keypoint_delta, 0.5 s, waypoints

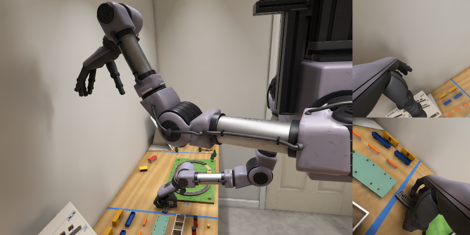R -86 748 904, -1 100 1, -99 -1 14, 20, tips 15 22 108, 23 70 109, 5 43 74, -11 40 66, -27 37 59. L -231 121 686, 0 100 0, 98 0 -20, 96, tips 15 12 123, 26 -105 124, 5 -106 125, -16 -106 122, -40 -102 103. Base. Camera 1606, -2 30 95, 100 5 0

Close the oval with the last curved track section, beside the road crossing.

R502502500484501502515501497t500512500i500491500m500500500r500500500l500500500 L500500500 B500500500
